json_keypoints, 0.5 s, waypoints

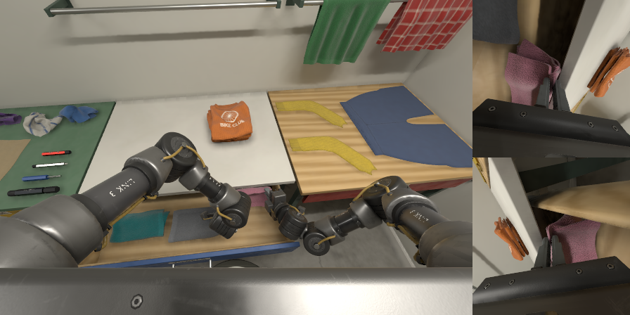R 464 -133 823, 81 25 -53, -54 -5 -84, 5. L 449 25 831, 76 -6 -65, 65 7 75, 8. Base. Head 0 54. Camera 123 0 1553, 58 0 -81, 0 -100 0
{"right": {"points": [367.3, -163.4, 887.2, 471.1, -132.8, 833.8, 457.5, -134.1, 812.5]}, "left": {"points": [358.5, 32.2, 909.0, 458.6, 25.8, 841.6, 440.0, 23.8, 820.2]}, "base": [0.0, 0.0, 0.000], "head": [-0.001, 0.950]}

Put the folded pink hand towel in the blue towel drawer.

{"right": {"points": [359.8, -164.7, 913.8, 414.8, -139.3, 809.6, 393.4, -141.4, 800.4]}, "left": {"points": [342.6, 24.6, 925.7, 399.7, 18.2, 819.7, 376.9, 15.9, 810.4]}}
